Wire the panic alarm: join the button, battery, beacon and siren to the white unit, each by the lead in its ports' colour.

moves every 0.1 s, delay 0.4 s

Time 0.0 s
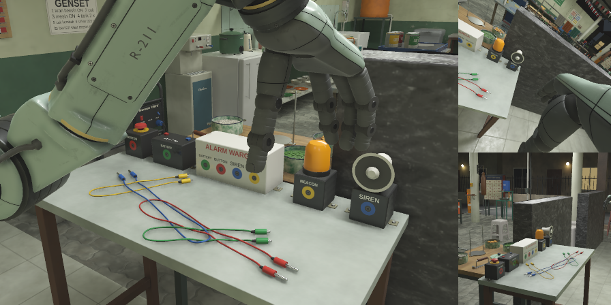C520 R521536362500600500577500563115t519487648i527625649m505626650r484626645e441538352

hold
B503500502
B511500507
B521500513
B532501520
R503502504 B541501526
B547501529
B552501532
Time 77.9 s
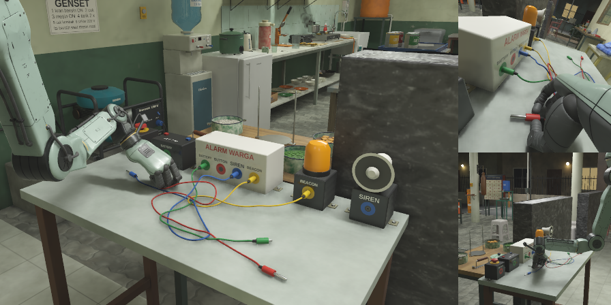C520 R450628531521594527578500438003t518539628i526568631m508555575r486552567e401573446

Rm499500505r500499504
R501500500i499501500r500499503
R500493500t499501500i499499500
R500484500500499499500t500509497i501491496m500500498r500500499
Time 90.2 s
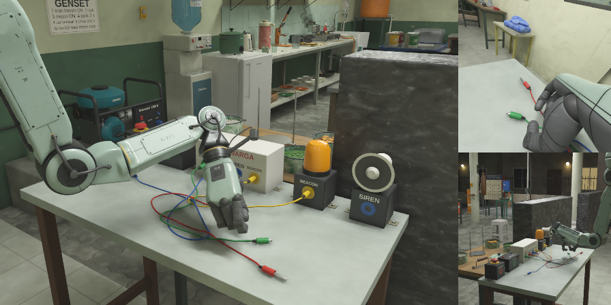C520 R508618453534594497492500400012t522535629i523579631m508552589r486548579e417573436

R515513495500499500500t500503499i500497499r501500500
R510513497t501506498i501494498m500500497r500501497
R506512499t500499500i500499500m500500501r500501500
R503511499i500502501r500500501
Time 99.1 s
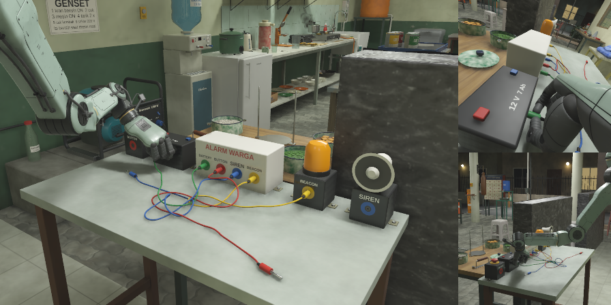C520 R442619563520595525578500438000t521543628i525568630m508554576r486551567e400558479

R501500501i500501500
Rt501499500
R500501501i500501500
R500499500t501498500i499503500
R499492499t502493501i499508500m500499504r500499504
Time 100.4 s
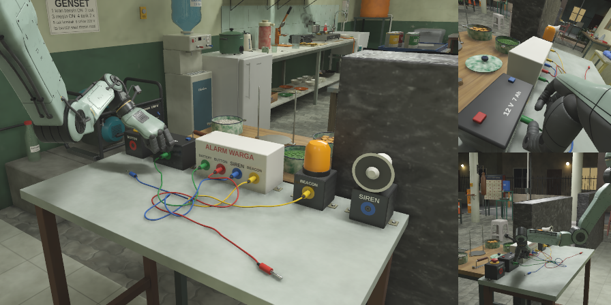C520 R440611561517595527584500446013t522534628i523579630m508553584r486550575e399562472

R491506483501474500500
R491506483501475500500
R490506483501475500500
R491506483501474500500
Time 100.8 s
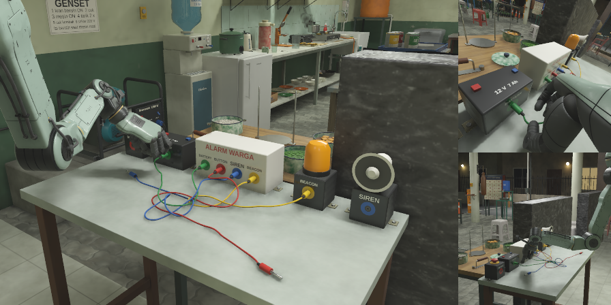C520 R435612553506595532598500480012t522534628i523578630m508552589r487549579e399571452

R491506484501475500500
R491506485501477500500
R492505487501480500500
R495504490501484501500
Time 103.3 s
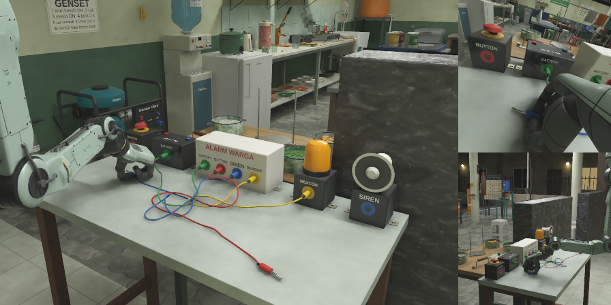C520 R421629544479594527578500562008t523537628i524576630m508552590r486548580e398576422

Rt499497501i500499500
R500503499t501508496i502491495m500500498r500500498
R500501499t502519489i504482488m500499496r500500496
R500492499t503526484i505476483
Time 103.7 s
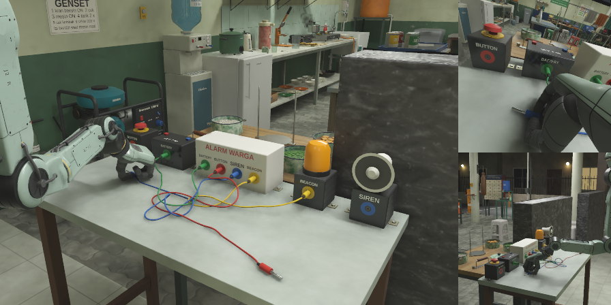C520 R421629545479594527578500562002t523540628i524571631m508552590r486548580e398576422

R502480499t503524486i505479486m500500496r500500496
R508472495500502500500t502522489i504481489m500500496r500500497
R516471490499505500500t502518491i503484491m500500496r500500497
R528481481499508500500t501513494i502487494m500500496r500501497
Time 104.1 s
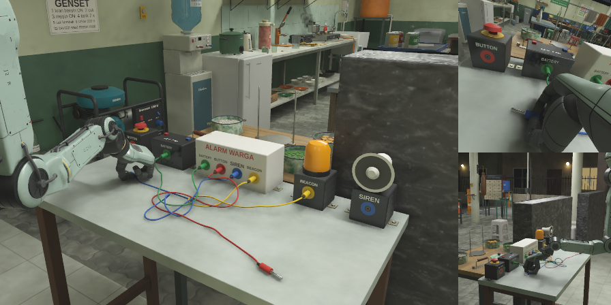C520 R421629544479594527578500562000t523541627i525568629m508552588r486548578e398576422

R538492474500510500500t502516491i503485491m500500496r500501497
R543496471500511500500t502519489i504482489m500500496r500501497
R544497471499511500500t503522487i505480487m500500497r500501497
R544498472499512499500t503524485i505478485m500501498
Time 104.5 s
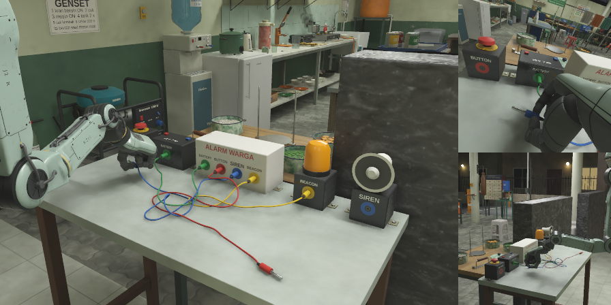C520 R425618542480594527580500559000t523543628i525568630m508552583r486548573e398576421

R544498471499512499500t504526483i506476483m500501498r500502498
R544498471499512499500m500502499
R544498471499512499500m500502499
R544497471499512499500
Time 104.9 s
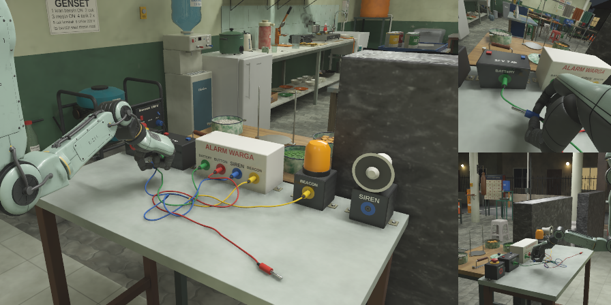C520 R443615530484594530589501546000t523543628i525568630m508552578r486550569e396576417

R544497471499512499500
R545498471499512499500
R544498471499512499500
R544498471499512499500
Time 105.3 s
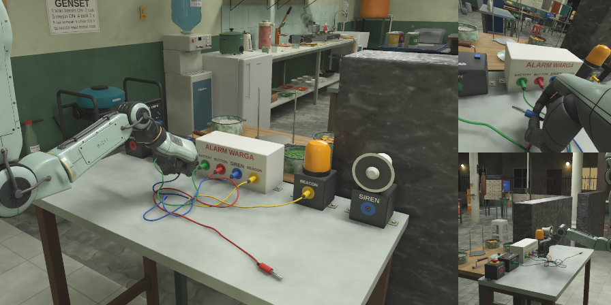C520 R463614518490594532596501529000t523543628i525568630m508554576r486552567e394576416

R545499471499512499500
R545499472499512499500
R544499472499513499500
R544499471499513499500
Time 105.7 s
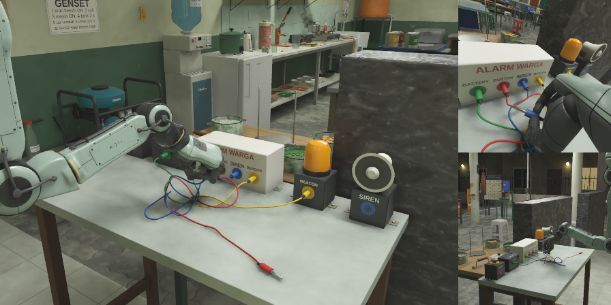C520 R483613505495594532599501512000t523543628i525568630m508554576r486552567e396576419

R544500471499512500500
R545500471499512500500
R545499472498512499500
R544499472498512499500
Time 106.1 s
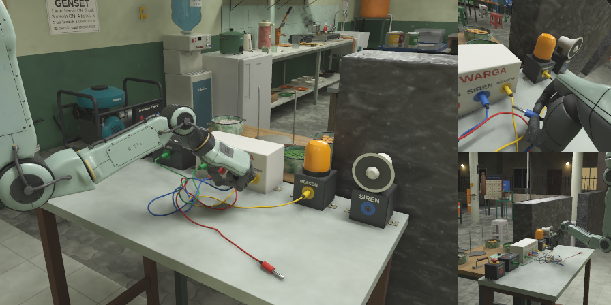C520 R503613493502595532600500494000t523543628i525568630m508554576r486552567e402576424

R543500471499512499500
R543500471499512499500
R544500472499512499500
R544500472499511500500
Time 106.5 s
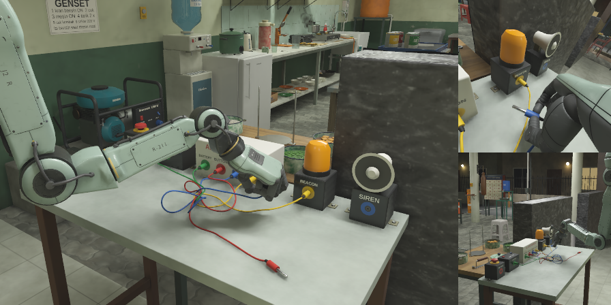C520 R523613480507595530597501476000t524543628i525568630m508554576r486552567e413575429

R543500472499511500500
R543499472499512499500
R542500473499512499500
R537503480499510500500
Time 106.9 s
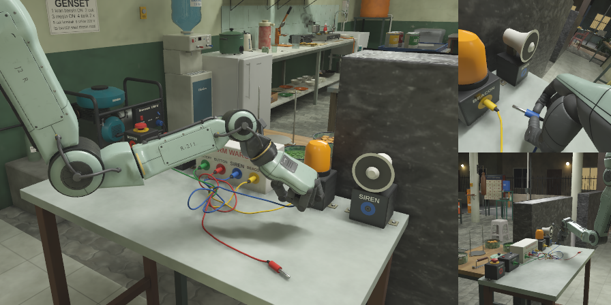C520 R543613468512595528591500458000t524543628i525568630m508554576r486552567e426571432

R531507488499507500500
R521511500
R512513508500501499500
R506509510
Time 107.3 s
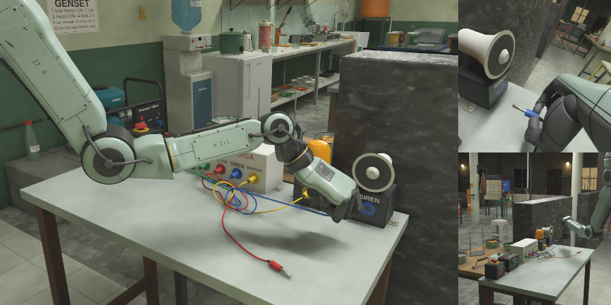C520 R563613456517595525582500443000t524543628i525567630m508554576r486552567e443565433

R505503508t502524484i505477484
R504501506t502522487i505479487m500500499
R504501505t501518490i504483490m500500498r500501498
R503500504t501514492i503486492
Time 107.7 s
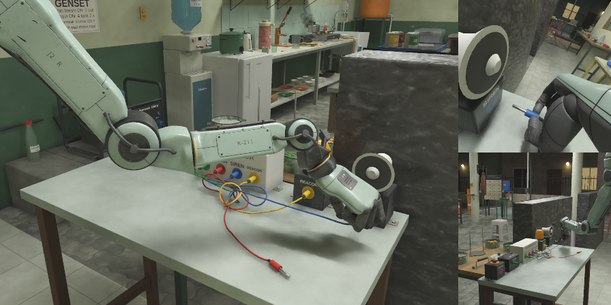C520 R573618455518596523578500438000t524543628i525568630m508554576r486552567e453559436

Rt500511494i502489494r500501499
R499500500t500512494r500500501
hold
Rm500500501
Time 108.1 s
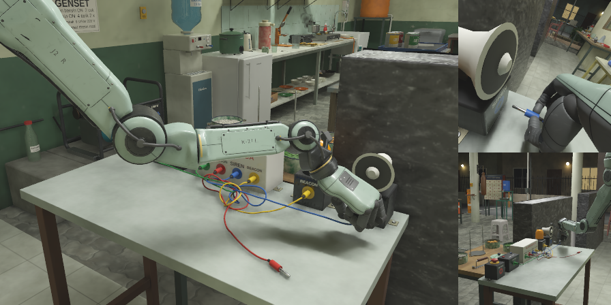C520 R575619458519595523578500438000t524543628i525568630m508554575r486552567e455557437

R501501503500499500500
R502501506500497500500
R503500507
R504500507500498500500
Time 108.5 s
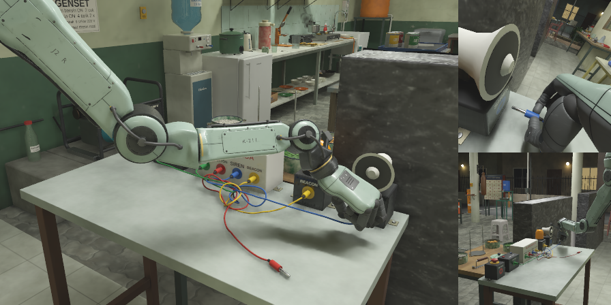C520 R575619458519595523578500438000t523542628i525568630m508554574r486552566e456557438

R504500507
R505499506
R505499505
R504500505
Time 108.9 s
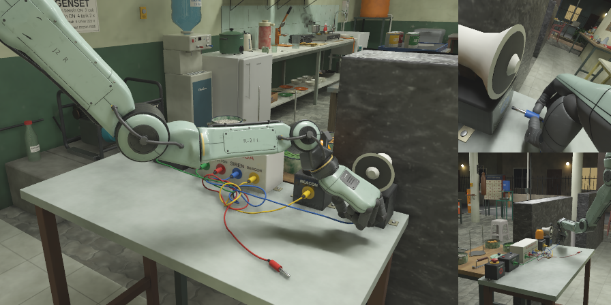C520 R576619460518596524580500440000t523542628i525568630m508554575r486552567e456556438

R503500503
hold
Rm500500501
hold
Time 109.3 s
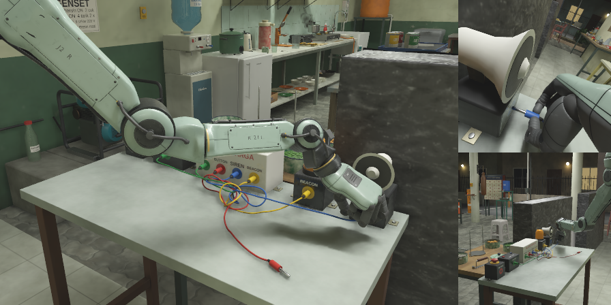C520 R578619463518596524581500441000t523542628i525568630m508554575r486552567e459554440

hold
R502500503
R504500506
R505500507
R505499508t502514493i503487493r500499501
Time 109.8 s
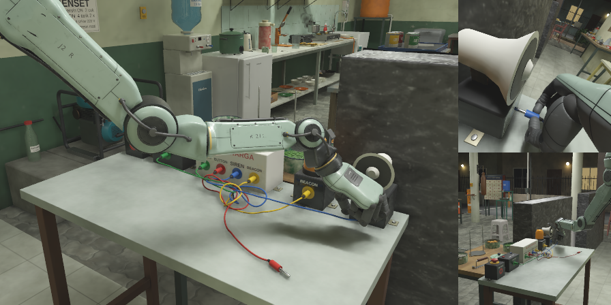C520 R579619464518596524581500441000t523542628i525568630m508554576r486552567e460553440

R504499508t503517491i503485491
R504500508500501500500t504519489i503482489
R503500507t504522487i502480487
R504499508500501500500t505524485i503478485
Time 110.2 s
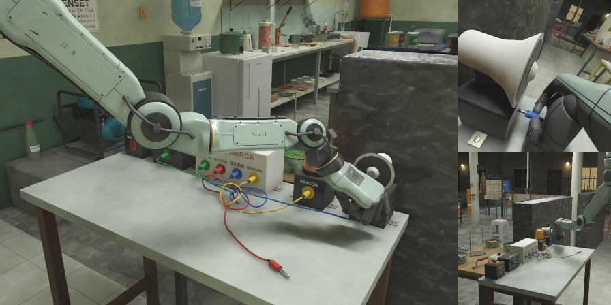C520 R580620465518596524580500441000t521542628i525568630m508554576r486552567e462551441

R505500509t506526483i505476483
R506500510
R508499512500501499500t506526484i506475482
R508499513
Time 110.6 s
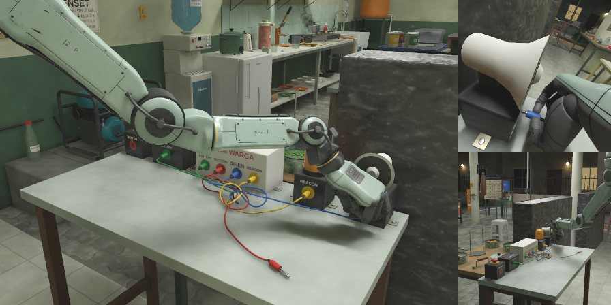C520 R581619467518596524580500439000t521543628i525568630m508554576r486552568e463550443

R507500511
hold
hold
R502500504t505520489i504480487
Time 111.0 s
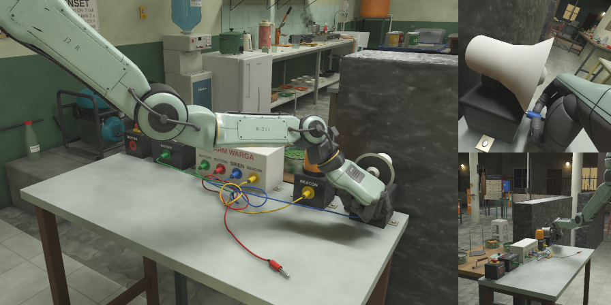C520 R582619469519595523579500438000t520543627i525568630m508554576r486552568e465548444

R501500503t502507497i502493497
R501500502t500499500i499500500
Ri499501500
R501501503t500499500
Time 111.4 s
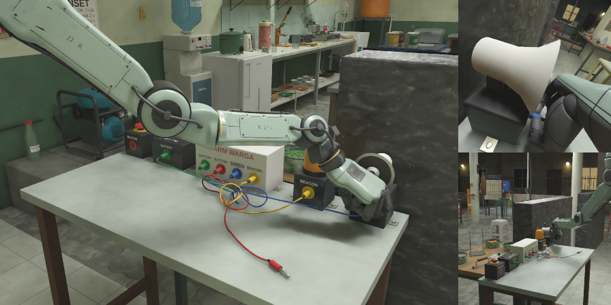C520 R582619470519595523579499438000t520543627i525568630m508554576r486552568e466546445

R500500502t500499500i500501500
R498492500t500497500i500502500
R496482498500501501500t501493500i499507499m500499504r500499503
R488477494501506500500t502493500i499509499m500498508r500497507
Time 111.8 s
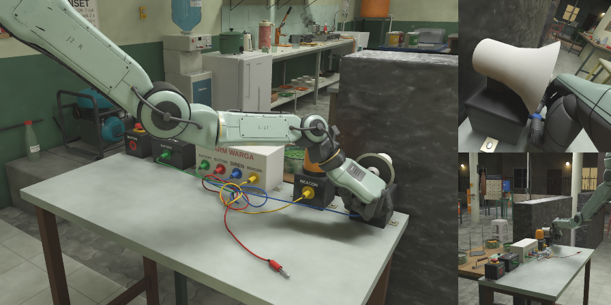C520 R583619470519595523579499438002t519542628i524570631m508554576r486552568e466547445

R479479489502512500500t502496501i499506500m500498509r500497508
R470488485503518499500t502499501m499499508r500499507
R464496483504523499500m499500506r500500505
R461502482504526499500i500499500
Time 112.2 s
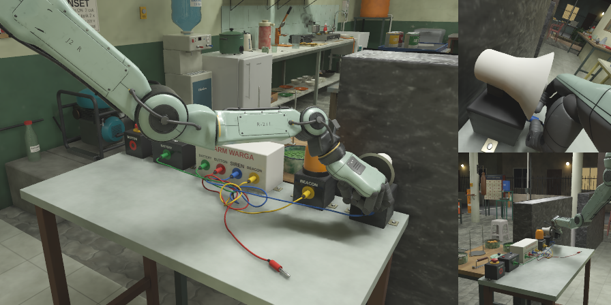C520 R581614470519595523577500437008t520537628i524575630m508554578r486551569e464548444

R461502482503527499500r500500502
R461503483503527498500
R462504483503526498500
R461506482503526498500
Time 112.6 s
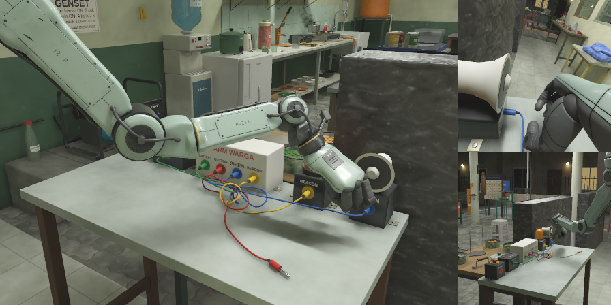C520 R568609462528594522555503417012t522534629i523579631m508552588r486549578e453557442

R461507482502527497500
R462508483502527497500
R462509483502526497500
R462512483501526497500
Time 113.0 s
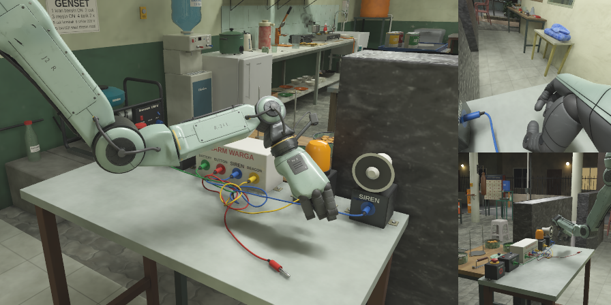C520 R551610454538591514519507402012t522534629i523578631m508552589r486549580e442564441

R463512483501527497500
R466511485500525497500
R469511486500522497500
R475509489500517498500
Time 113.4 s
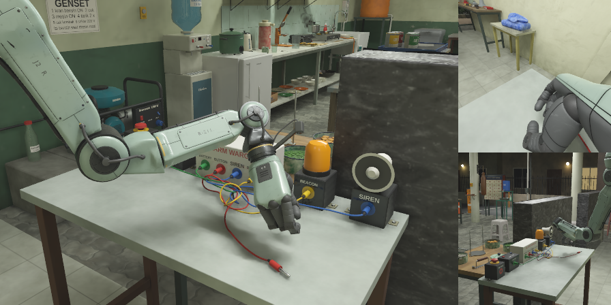C520 R535613445546589500479511403012t522534629i523578631m508552589r486549580e435568439

R483506493500512499500
R491503496500507500500
hold
hold
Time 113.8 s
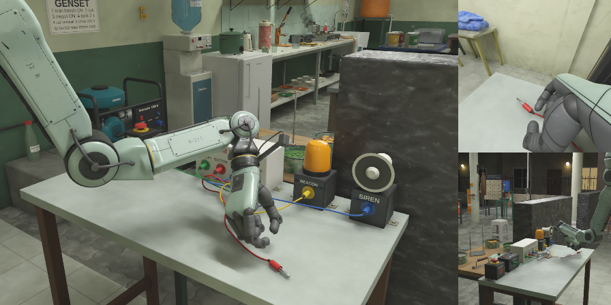C520 R520618438549586484448514416012t522534629i523578631m508552589r486549580e429570437

hold
R505503495498503504500
R509507489497505507500t501504499i501496499m500500499r500500499
R512510486497506508500t500501500i500499500m500500501r501500500
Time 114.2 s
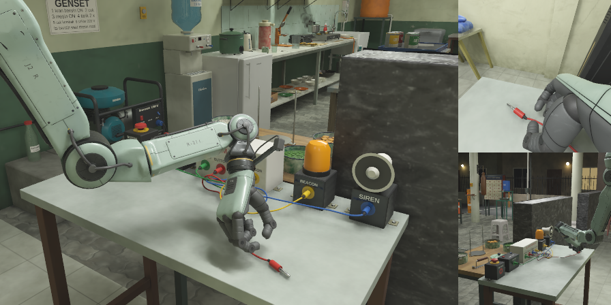C520 R517619436547586480441514421012t522534629i523578631m508552589r486549580e428570437

R512512486497507509500t500503499i500497499m500501500
R509512490498505506500t500506498i501494498m500500497r500500497
R504511494499502503500t500499500i500499500m500500501r499500500
R501511497t500498501i500502501
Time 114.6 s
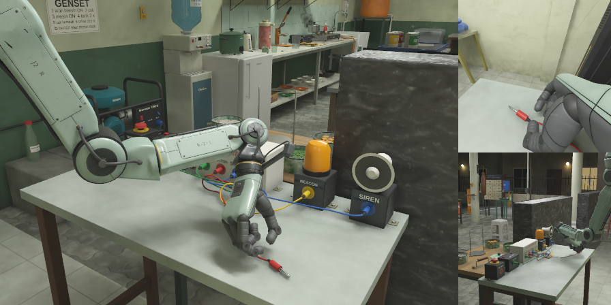C520 R519621433540588475436507424009t523536628i524576630m508552589r486549579e434568438

R501510499r500500502
hold
R501501500500500500500
hold
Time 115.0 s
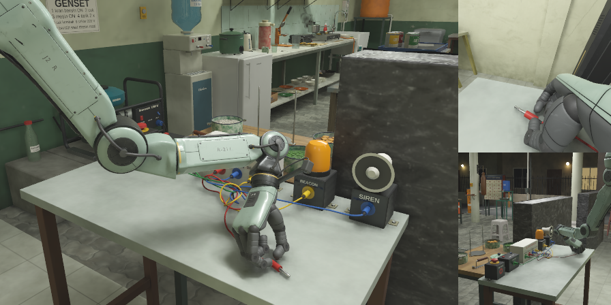C520 R522627429531590470431500428006t522538627i524574630m508552588r486549578e444563440

hold
R500502500t500502501i500497500
Rt500504501i500495500
hold
R500503499i500495500
Ri501495500
